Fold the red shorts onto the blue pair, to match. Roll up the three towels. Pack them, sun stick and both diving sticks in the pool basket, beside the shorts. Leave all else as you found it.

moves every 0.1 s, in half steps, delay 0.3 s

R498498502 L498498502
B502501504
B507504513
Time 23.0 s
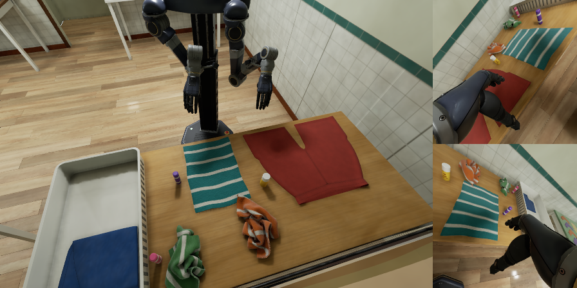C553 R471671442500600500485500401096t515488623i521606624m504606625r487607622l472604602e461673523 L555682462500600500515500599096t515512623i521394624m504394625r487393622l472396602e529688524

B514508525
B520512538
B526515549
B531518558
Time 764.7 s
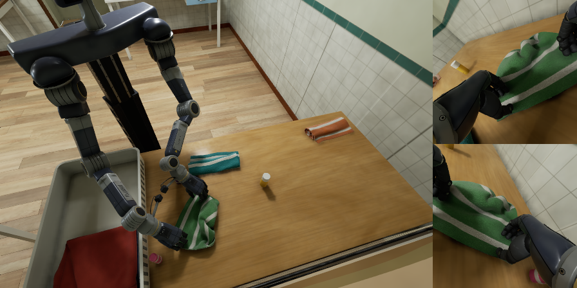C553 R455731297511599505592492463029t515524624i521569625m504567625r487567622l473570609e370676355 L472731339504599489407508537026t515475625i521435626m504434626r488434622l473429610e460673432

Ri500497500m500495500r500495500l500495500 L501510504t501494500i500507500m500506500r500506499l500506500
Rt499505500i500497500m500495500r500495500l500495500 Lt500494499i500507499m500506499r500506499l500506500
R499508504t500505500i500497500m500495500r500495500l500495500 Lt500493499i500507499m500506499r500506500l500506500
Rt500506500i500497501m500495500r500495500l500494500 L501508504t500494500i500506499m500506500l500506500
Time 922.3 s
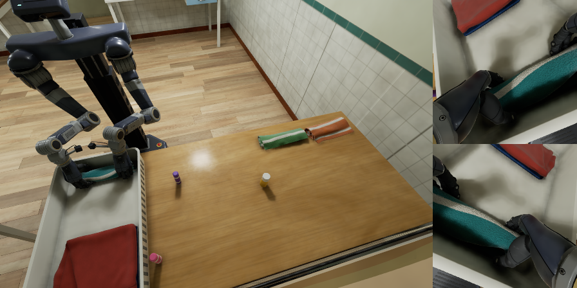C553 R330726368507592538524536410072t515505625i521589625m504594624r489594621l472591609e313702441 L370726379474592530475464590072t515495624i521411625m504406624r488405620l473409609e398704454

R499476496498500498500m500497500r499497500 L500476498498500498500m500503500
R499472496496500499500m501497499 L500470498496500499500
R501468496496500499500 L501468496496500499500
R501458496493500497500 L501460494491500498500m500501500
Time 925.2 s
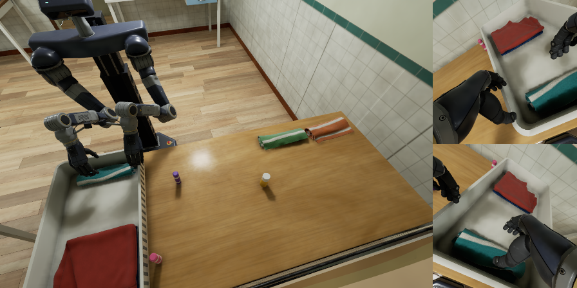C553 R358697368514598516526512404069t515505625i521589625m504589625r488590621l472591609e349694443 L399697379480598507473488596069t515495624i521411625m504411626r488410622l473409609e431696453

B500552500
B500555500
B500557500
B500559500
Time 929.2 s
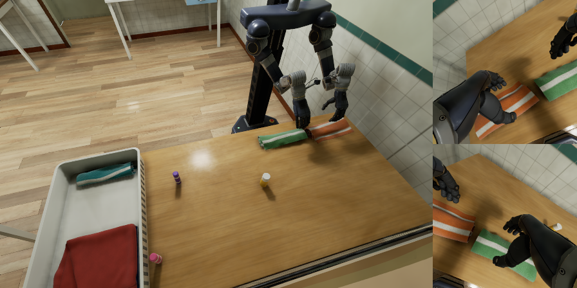C553 R616697439514598516525512404069t515505625i521589625m504589625r488590621l472591609e606694514 L657697450480598507474488596069t515495624i521411625m504411626r488410622l473409609e688696524

B500518500
B500515500
B500512500
B500508500
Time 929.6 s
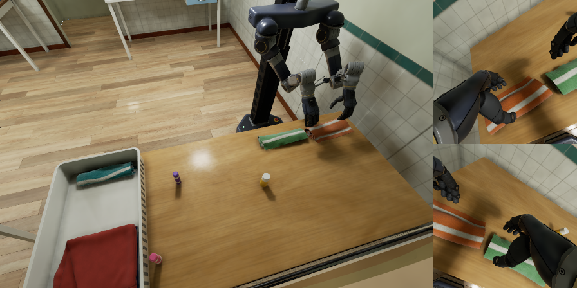C553 R627697442514598516525512404069t515505625i521589625m504589625r488590621l472591609e616694517 L668697453480598507474488596069t515495624i521411625m504411626r488410622l473409609e698696527

B500504500
hold
hold
hold
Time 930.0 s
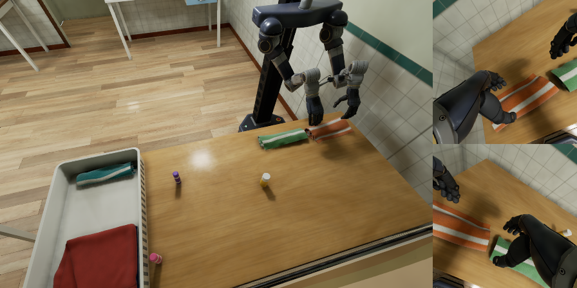C553 R631697443514598516525512404069t515505625i521589625m504589625r488590621l472591609e620694518 L672697454480598507474488596069t515495624i521411625m504411626r488410622l473409609e702696528

hold
hold
R511510504498498500500t500491500i500509500m500509500r500509500l500508497 L510510506498498498500t500508501i500493500m500492500r500493500l500494497
R521522504496496499500t500487500i500514500m500514500r500510500l500511495 L519522510496496499500t500513501i500490501m500486500r500490500l500489495
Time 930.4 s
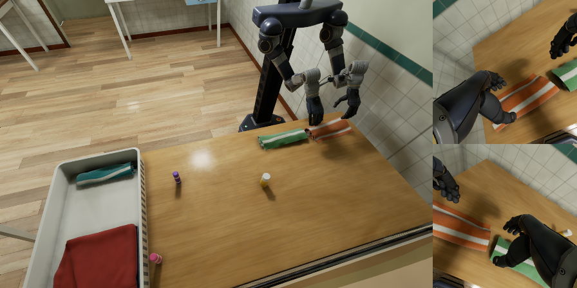C553 R631697443514598516525512404069t515505625i521589625m504589625r488590621l472591609e620694518 L672697454480598507474488596069t515495624i521411625m504411626r488410622l473409609e702696528

R526528505496496499500t500488499r500509500 L523528511496496499500t500512500r500490500
R526528505498496498500r500507500 L523528511496496499500i500494499r500493500l499493497
R526526505495494497500r500504500 L523526511496496499500
R524526505495494497500 L523526511496496499500i500497499
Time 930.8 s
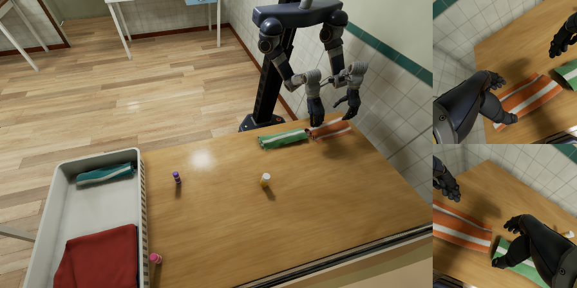C553 R634700444514598514527510404092t515494625i521601626m504600625r487598622l473599605e619697521 L675700455480598505472490595089t515505624i521401626m504401626r488402622l473402606e702700533

R524526505496496499500 L521526512496494499500
R524528505496496499500 L521526512498494498500
R526526505496494499500 L523528511497496497500
R526526505496494499500 L523528511495496497500
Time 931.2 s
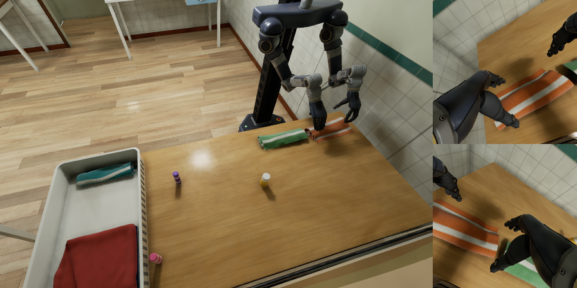C553 R640707444515598512531507405096t515490624i521602625m504603625r487603622l472602604e616700525 L680707458481598501469493595095t515509624i521400626m504397626r488397622l472398604e701705540

R524526505496496499500 L523526511496496499500
R521526504496496499500 L521524510496496499500
R513514503 L512514508
R502504502500500498500
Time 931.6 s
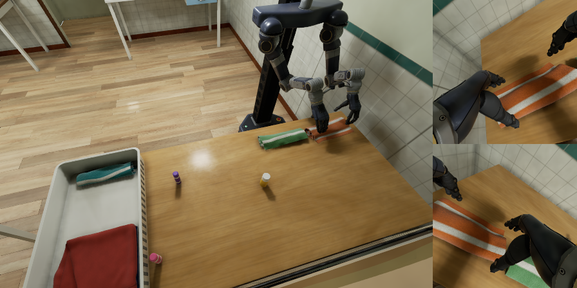C553 R646713445515598510535504406096t515490624i521602625m504603625r487603622l472602604e614703528 L686713460482598498465496594096t515509624i521399626m504397626r488397622l472398604e698709548

hold
hold
hold
R498498502
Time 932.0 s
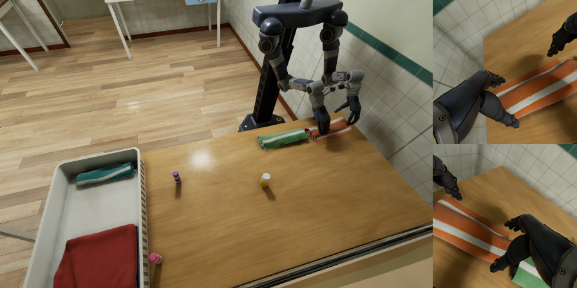C553 R649716445515598509536502407096t515490624i521602625m504603625r487603622l472602604e613703529 L688716461483598496464498593096t515509624i521399626m504397626r488397622l472398604e697710551

L498498500
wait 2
R499520504t500501500i499500500m500499500r500499500 L499520504i500499500m500501500
R501540506498500498500i499500500 L502540508498498498500
R501542506496498499500i500501500 L502542508
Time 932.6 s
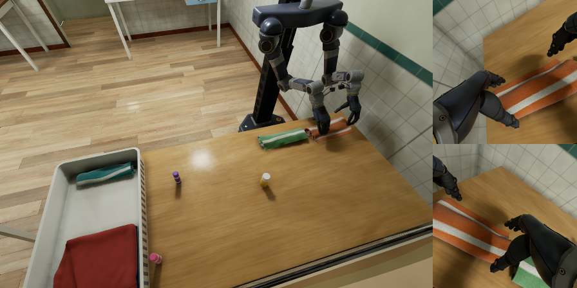C553 R649716445515598509536502407096t515490624i521602625m504603625r487603622l472602604e613703529 L688716460483598496464498593096t515509624i521399626m504397626r488397622l472398604e697710550

R499534506i501500500 L499534504496500499500i500499500
R499528504e492506512 L500528502
R498526502 L498524502
R500522500 L498520500
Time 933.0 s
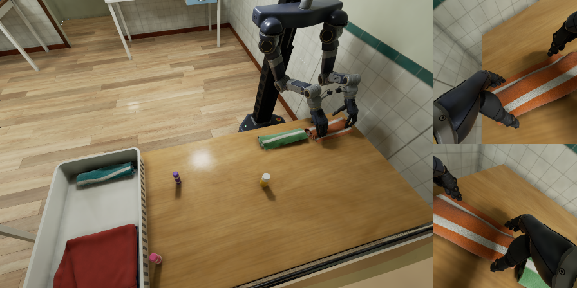C553 R649724446516599507537501407095t515491624i521601626m504602625r487602622l472602604e608707533 L689724461484598494463499593096t515509624i521398626m504398626r488397622l472398604e692713557

R498516500 L498518500
R496512501 L498512502
R498508502 L498506502
L500502502
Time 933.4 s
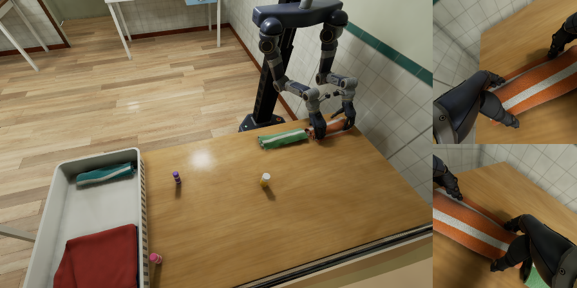C553 R649729446516599507537501407095t515491624i521600626m504602625r487602622l472602604e607708534 L688729461484598494463500593095t515509624i521399626m504398626r488397622l472398604e690714559

hold
L498500500
L498500500
Rt500506500i500500499m500495500r500496500l500497502 Lt500495501i500501500m500504500r500504500l500502501
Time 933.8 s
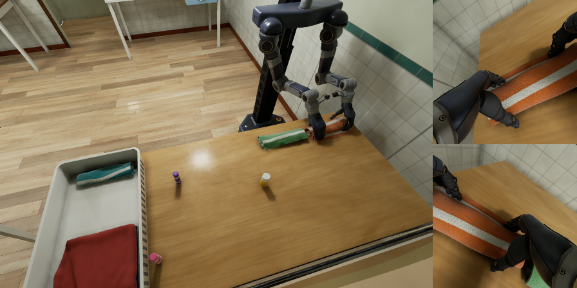C553 R649730446516599507537500407095t515491624i521600626m504602625r487602622l472602604e606708535 L689730461484598493463500593095t515509624i521399626m504398625r488397622l472398604e690714560

R498502502t500507500i500499499r500495500 L500500502502500500500t500494501i500502500m500505500l500503501
R498502502500502500500t500507500i500500499m500494500r500495500l500497502 Lt500495500i500501499r500505500l500502501
Rt500507500m500494500r500495500l500498501 L498500500t500497500i500498499m500505500r500505500
Rt500507500m500494500r500495500l500497502 Lt500497499i500496498m500505500r500505500l500503502
R498500500t500507500i500504498m500494500r500495500l500495502 Lt500496500i500496498m500505500r500505500l500500501
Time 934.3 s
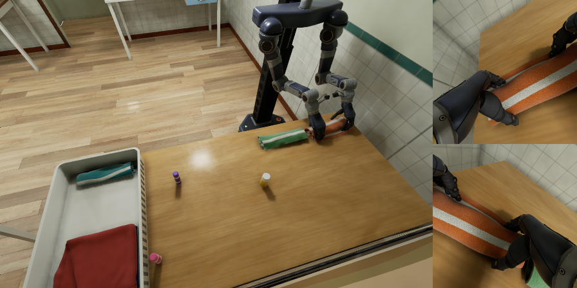C553 R649731446516599506536500407084t515498624i521596627m504599625r488598622l472599605e606708535 L689730461484599494463500593085t515503625i521404627m504402625r488401622l472401605e690714560

Rt500507501i500509498m500494501r500495500 Lt500496500i500491498m500505500r500505500l500502501
Rt500506501m500494501r500495500 Lt500495500m500505500r500505500l500504502
Rt500505500m500494501r500495500l500492502 Lm500505500r500505500l500505502
Rr500495500l500491502 Lt500496500m500505500r500505500l500504502
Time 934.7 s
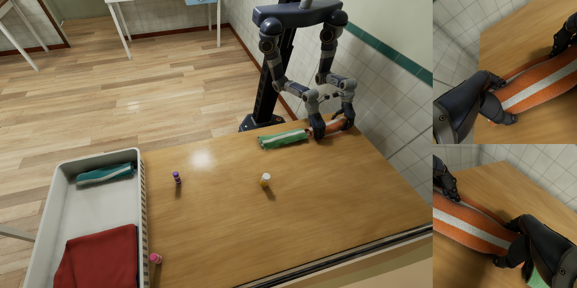C553 R649731446516599506536500407073t515507624i521597627m504593625r488592622l472593608e606708535 L689730461484599494463500593079t515499624i521403627m504406625r488407622l472403606e690714559

Rm500495500r500495500l500492501 Lt500496500m500505500r499505500l501504501
Rt500503500m500495500r500495500l500495500 Lt500496500m500505500r499505500l501508501
R498500502m500495500r500495500l500496500 L498498502t500496500m500505500r500505500l500505501
Rt500503500m500495500r500495500l500496500 Lt500496500m500505500r500505500l499501499
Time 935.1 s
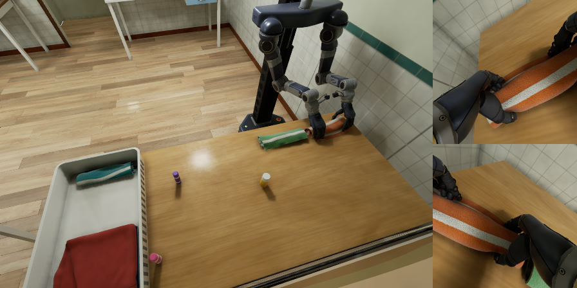C553 R649730446516599506536500407069t515511624i521602625m504588625r488586621l472584610e606708535 L689730461484599494463500593074t515494624i521398625m504412625r488413621l472409609e690714559

Rt500503500m500495500r500495500l500496500 Lt500496500m500505500r500505500l499497498
Rm500495500r500495500l500496500 Lt500496500m500505500r500505500l499497498
Rt499503500m500495500r500495500l500496500 Lt500496500m500505500r500505500l499497498
Rt499503500m500495500r500495500l500496500 Lt500496500m500505500r500505500l499497498
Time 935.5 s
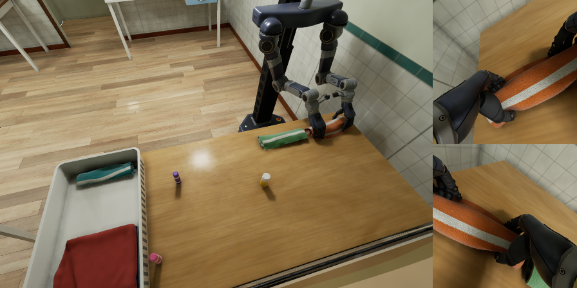C553 R649730446516599506536500407063t516514624i521602625m504583625r488580622l472579609e606708535 L689730461484599494463499593068t515490624i521398625m504417625r487418622l473418611e690714559

Rt500503500m500495500r500495500l500496500 Lt500496500m500505500r500505500l499492498
Rt500503500m500495500r500495500l500496500 L500498500m500505500r500505500
R498498500t500503500m499495500r500495500l500495500 Lt500496500m500505500r500505500
Rt500503500m499495500r500495500l500495500 Lm500505500r500505500
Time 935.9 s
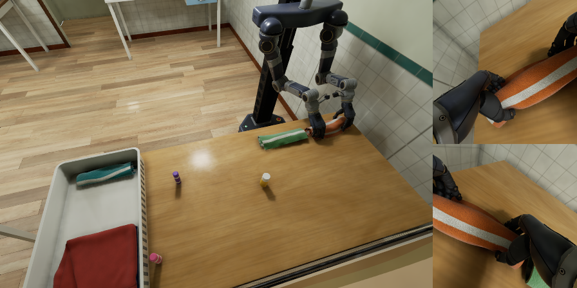C553 R649730446516599506536500407058t515517624i521602625m505578625r488574622l472574609e606708535 L689730461484599494463499593062t515487624i521398625m504422625r487424622l473416611e690714559

Rt500504500m500495500r500495500l500495500 Lm500505500r500505500
Rt500504500m500495500r500495500l500494500 L498498502t500496500m500505500r500505500
Rt500504500m500495500r500495500l501494500 Lm500505500r500505500
Rt500505500m500495500r500494500l501494500 Lm500505500r500506500
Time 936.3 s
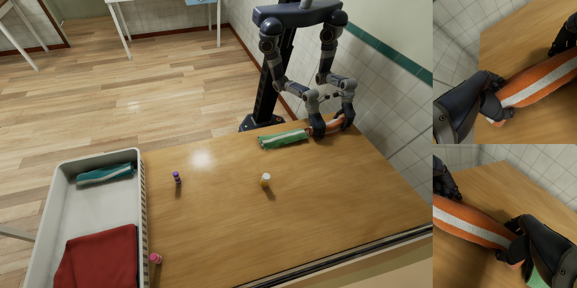C553 R649730446516599507536500407054t515519625i521602625m504573625r488568622l472568609e606708535 L689730461484599494463499593057t515484625i521398625m504427625r488430622l472410609e690714559

Rt499505500m500495500r500494500l500494500 Lt500497500m500505500r500506500
Rt499506500m500494500r500494500l500494500 Lt500497500m500505500r500506500
Rt499507499m500494499r500493499l500494500 Lt500496500m500506500r500506499
Rt500508499m500494499r500493499l500494500 Lm500506500r500506499
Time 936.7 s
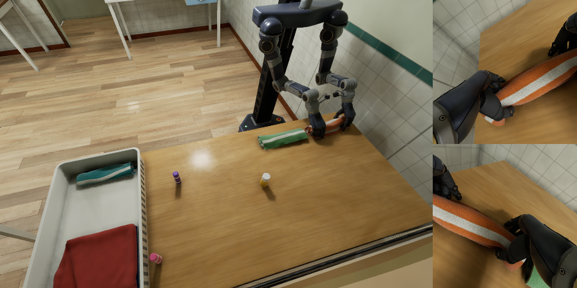C553 R649730446516599506536500407050t516521625i521602625m504569626r488562622l472560610e607708535 L689730461484599494463499593052t515482625i521398625m504432626r488436622l472410609e690714559

Rt500508499m500494499r500493499l500494500 Lt499496500m500506500r500506499
Rt499502499m500495500r500494500l500495500 Lt499495499m500507499r500505500
Rm500495500r500494500 Lm500507499r500505500
R498498502m500495500r500493499 Lt499495499m500507499r500506500
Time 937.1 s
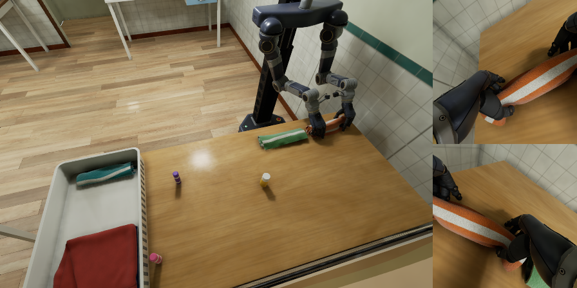C553 R649730446516599506536500407042t516525625i521602625m504563625r487556622l472552610e607708535 L689730461484599494463499593048t516480625i521398625m504438626r487442622l472410609e690714559

Rt499501500m500494500r500494499 L500498502m500507499r500506499
Rm500494500 Lm500507499r500507499
Rm500493500 Lm500507499r500506499
Rm500493499 L498500502t499500500m500508499
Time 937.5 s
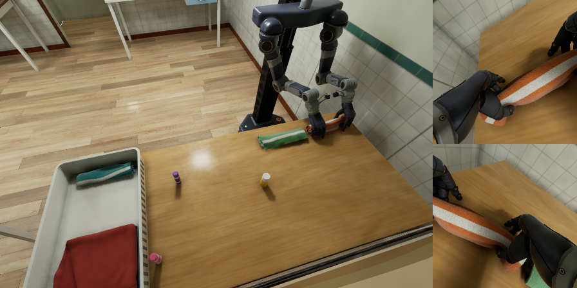C553 R649730446516599506536500407043t515523625i521602625m504558626r487550622l472549610e607708535 L689730461484599494463499593044t516479625i521398625m504443626r487447622l472410609e690714559

R496502501m500492498 Lm500508499
Rt500510498i500499500m501496497r500511501l499508501 Lt499493499i500501501m500504498r500487501
Rt501522494i500492502m501493496r501524499l500525500 Lt500480496i500508502m501506496r500477500
Rt502532490i500486503m501491495l501523499 Lt502468491i500515503m501509494l501501500
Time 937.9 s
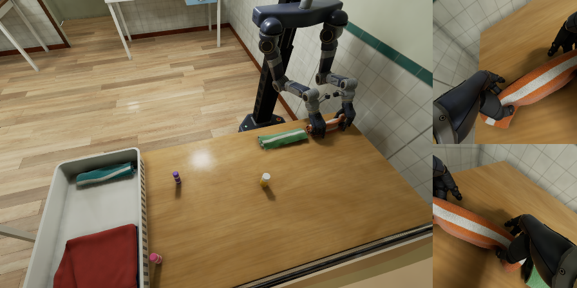C553 R649730446516599506536500407042t515521625i521602625m503553627r487548622l472549610e607708535 L689730461484599494463499593044t516481625i521398625m504448627r487452622l472410609e690714559

Rt503531489i500488502m501490495 Lt502468489i500516503m501511494r501490499
Li500512501m501513494r500499499l500501500
Ri500498500m501486494r500500501l500501500 Lr500501500l500502501
Lt500480492i500503499r500501500
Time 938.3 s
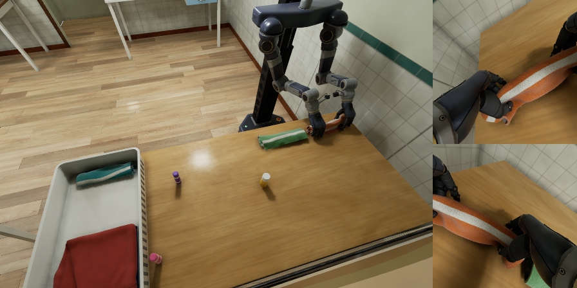C553 R649730446516599507536500407022t517534623i521586629m504556626r488571621l472573609e607708535 L689730461484599494463499593022t518467622i521412628m503446627r487430622l472411609e690714559

Rr500499500l500499500 Lt500480492m502516493r500501500
R498500500i500503499 Li500501499r500502500l500499500
Lt500479491i500501499r500502500
Lm496517492r500502500
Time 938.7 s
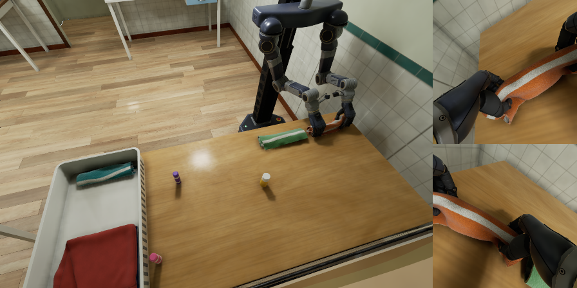C553 R649730446516599506536500407016t518537622i521580629m503557627r488571622l472574609e606708535 L689730462484599494464500593017t519464622i521419628m505445628r487431622l472413610e690714559

Li499502500r500502500
R498498500 L498496500t498473489i499507498r500506500
R498492500502500500500 L498492500500500502500r500507500
R498488500i500504499r500499500 L498490500
R500486500502500500500m502484493 L498486500
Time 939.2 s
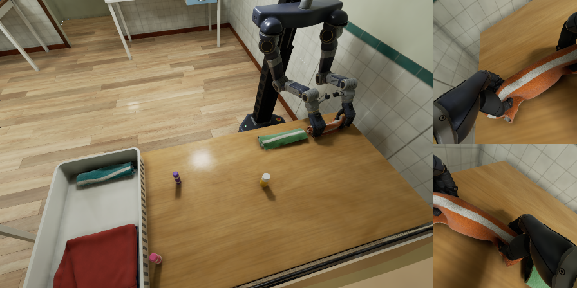C553 R649730446516599506536500407016t518538622i520579629m503557627r488571621l473573609e607708535 L689730461484599494463500593016t521464622i522420627m509446628r487434622l472412610e690714559

R500484502i500503499 L498484502502500500500t498474488
R498482502502500500500 L500482502502500502500
R498480500502500502500 L500480500502500502500
R500478500504500501500t500532488i500493496m500480492r500495500l500494500 L498478500504500501500i499502500r500501500e522490481
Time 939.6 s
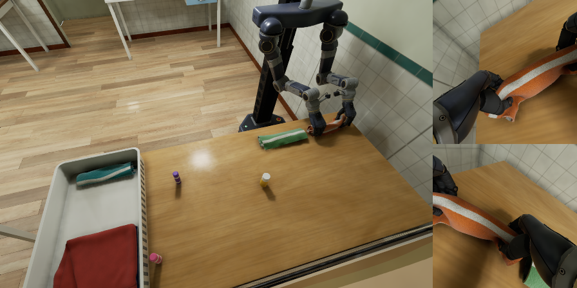C553 R649728446516598508536502407014t519539622i520579629m504558628r488570621l473573609e608707533 L689727461483598495463499593012t522462623i521425625m509444629r487440622l472412610e692713558

R500476500504500501500i500491495r500487500l500486500 L498476500504500501500
R498474500504500501500 L500474502504500501500
R497480503t499529486r500491500l500491500 L498480502502500502500
hold
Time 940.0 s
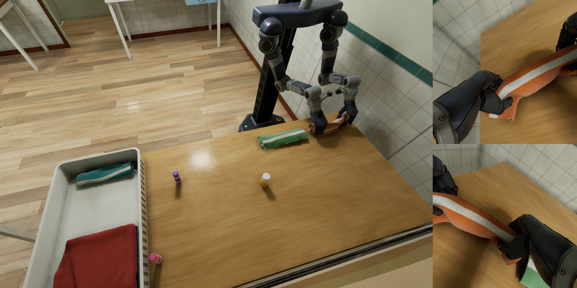C553 R649723446515598510537504407010t520543623i520575628m505560629r488567622l472569609e611705531 L689723461483598497464496593012t522462623i521425625m509444629r487440622l472412610e695712554

R498498500
hold
R498498500500502500500
hold
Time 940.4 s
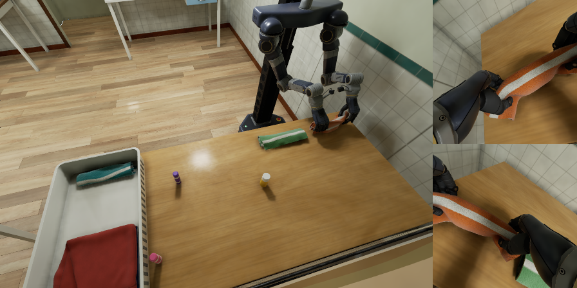C553 R649720446514598512537506407008t520545623i520574625m505562631r488557622l472558609e612704530 L689720461482598498464495593012t522462623i521425625m509444629r488441622l472412610e696711552

hold
hold
R496482499502502500500 L495482497502500502500
R493464497504502501500 L492464493505502503500
R490456494504502501500 L492458490506502501500
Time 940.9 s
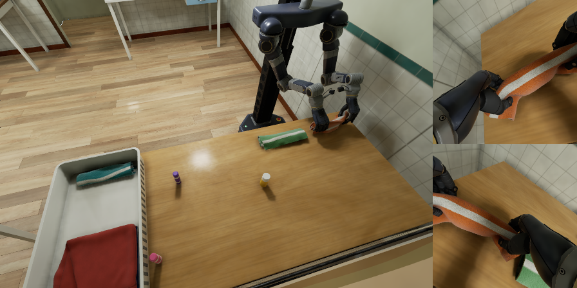C553 R649720446514598512536506407008t520546623i520574625m505562631r488557622l472557609e613704530 L689720461482598498464495593012t522462623i521425625m509444629r488441622l472412610e696711552

R488458492505504503500 L490458490506502501500
R484458493505504503500 L487456488505502503500
R484458493504504501500e524472476 L485458489505502503500t498474488
R484458491504504501500 L485458487507502503500
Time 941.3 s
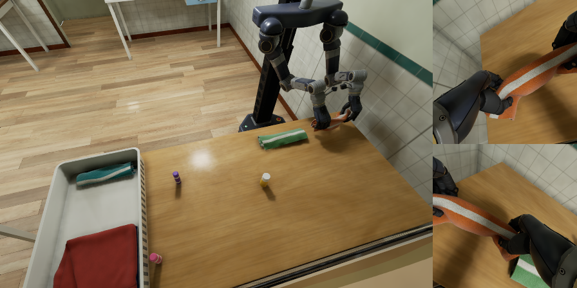C553 R648712444514598514534509407008t520545623i520574625m505562631r488557622l472557609e617700525 L687712459481598503465491593012t522462623i521425625m509444629r488441622l472412610e701706544

R482458492507504503500 L484458485506504501500
R479458490507504503500 L482458483506504501500r500501500
R477458487504504501500 L480458482507504503500t498473488
R472458486506506501500 L477458478505504503500
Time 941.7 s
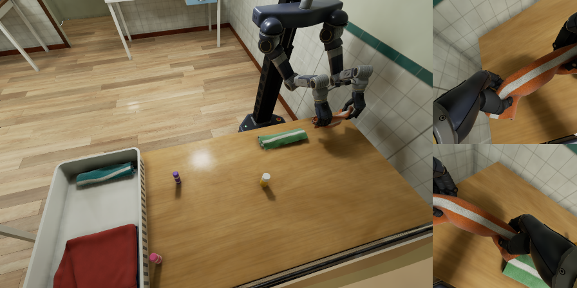C553 R644703443512598518532513406008t520545623i520574625m505562631r488557622l472557609e621694520 L684703456479598507468486594012t522462623i521425625m509444629r488441622l472412610e704700534

R472458486507506503500 L475458477505504503500
R470458486507506503500 L473458477507506503500t497473487i499503500r500501500
R470460486506506501500 L475460477506506501500
R480476492 L483474487
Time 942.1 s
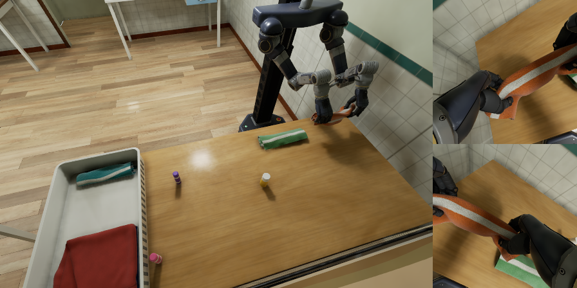C553 R639694439512597522528518406008t520545624i520574625m505562631r488557622l472557609e624687512 L679694451478597512471482594012t522461624i521425625m510444629r488441622l472412610e704692524

L493490497
R498498502
hold
hold
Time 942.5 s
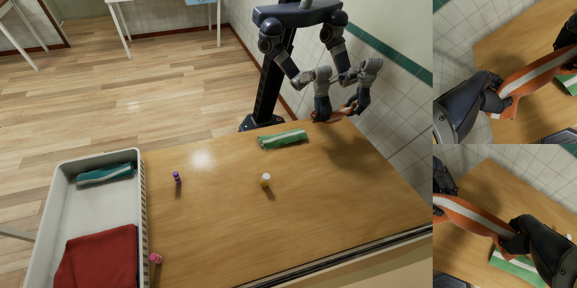C553 R635688437512596524526521406008t519545624i520574625m505562631r488557622l472557609e624683507 L676688448478596516474479594012t522461624i521425626m509444629r488442622l472412610e703686518

Li499503499
hold
R498500500
hold
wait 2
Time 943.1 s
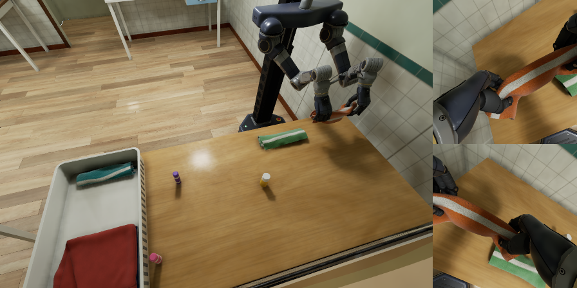C553 R635688437512596524526521406008t519545624i520574625m505562631r488557622l472557609e624683507 L676688448478596515474479594011t522461624i521426625m509444629r488442622l472412610e703686518

B500499500
B500496500
B500493500
B500489500
B500484500
R494498501500500500500 B500480500
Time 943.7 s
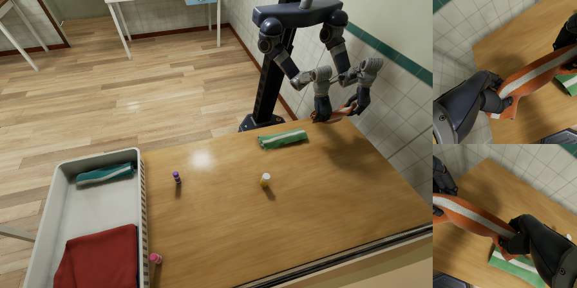C553 R634688437512596524526521406008t519545624i520574625m505562631r488557622l472557609e622683507 L675688448478596515474479594011t522461624i521426625m509444629r488442622l472412610e701686517

B500477500
R496498501 B500473500
B500469500
B500466500
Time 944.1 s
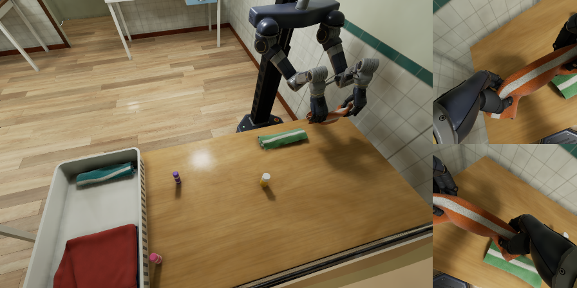C553 R627688435512596524526521406008t519545624i520574625m505562631r488557622l472557609e614683504 L668688446478596515474479594011t522461624i521426625m509444629r488442622l472412610e693686515

B500462500
B500459500
B500456500
B500453500
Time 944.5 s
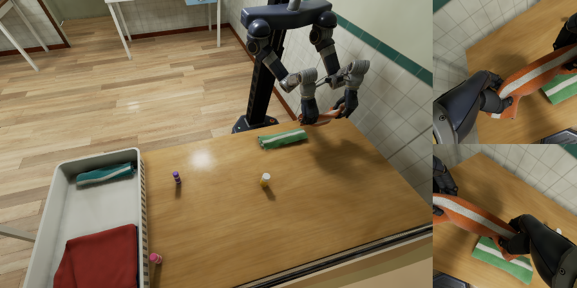C553 R613688431512596524526521406008t519545624i520574625m505562631r488557622l472557609e600683500 L654688442478596515474479594011t522461624i521426625m509444629r488442622l472412610e679686511

B500449500
B500447500
B500444500
B500441500
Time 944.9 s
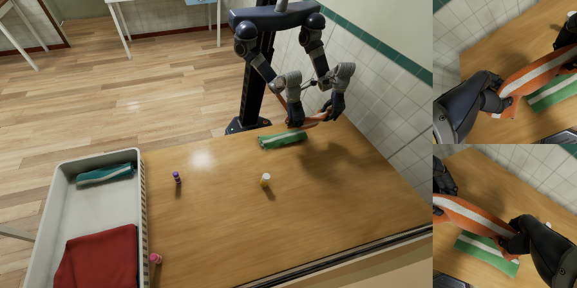C553 R594688426512596524526521406008t519545624i520574625m505562631r488557622l472557609e579683495 L634688437478596515474479594011t522461624i521426625m509444629r488442622l472412610e658686506

B500439500
B500437500
B500435500
B500433500
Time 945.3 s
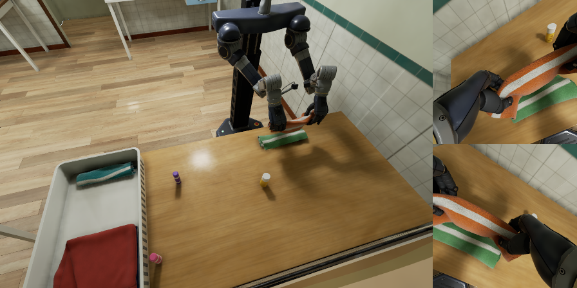C553 R569688419512596524526521406008t519545624i520574625m505562631r488557622l472557609e554683488 L610688430478596515474479594011t522461624i521426625m509444629r488442622l472412610e633686499

B500432499
B500431500
B500429500
B500428500
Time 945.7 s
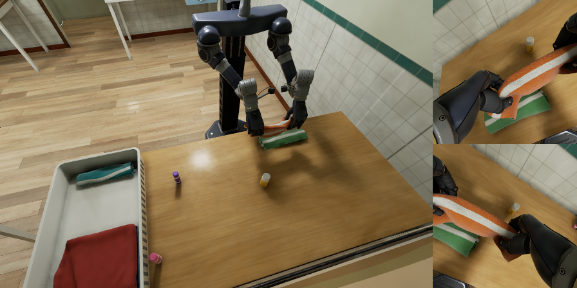C553 R540688411512596524526521406008t519545624i520574625m505562631r488557622l472557609e525683480 L581688422478596515474479594011t522461624i521426625m509444629r488442622l472412610e605686491

B500427500
B500426500
B500426500
B500426500
